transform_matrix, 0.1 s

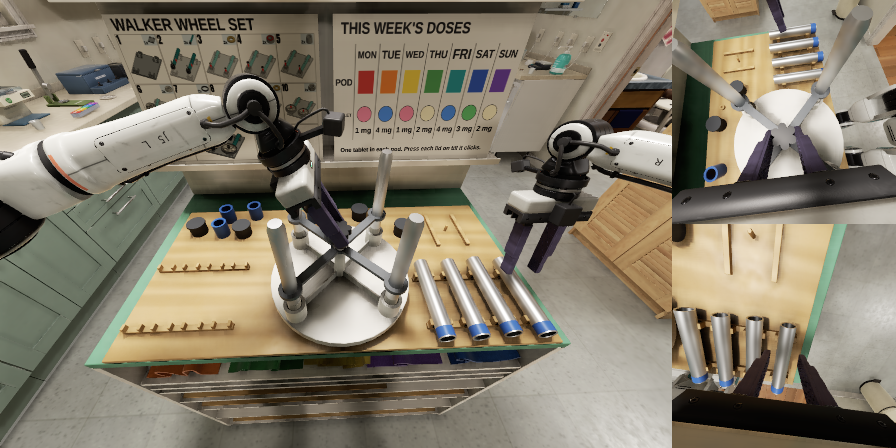R 437 -416 78, -26 0 -97, 0 -100 0, 50. L 470 -27 168, 1 -43 -90, -100 -1 0, 38. Base. Head -3 44. Camera 152 -4 496, 72 -3 -69, -5 -100 0
right matrix: 0.965 0.001 -0.261 0.437 0.000 -1.000 -0.004 -0.416 -0.261 0.004 -0.965 0.078; gripper: 0.050
left matrix: 0.005 -1.000 0.006 0.470 -0.901 -0.007 -0.433 -0.027 0.433 -0.003 -0.901 0.168; gripper: 0.038
base: 0.000 0.000 0.000
head: -0.049 0.766

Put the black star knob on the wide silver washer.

left matrix: 0.005 -1.000 0.006 0.470 -0.899 -0.007 -0.438 -0.027 0.438 -0.003 -0.899 0.161; gripper: 0.029
head: -0.050 0.763
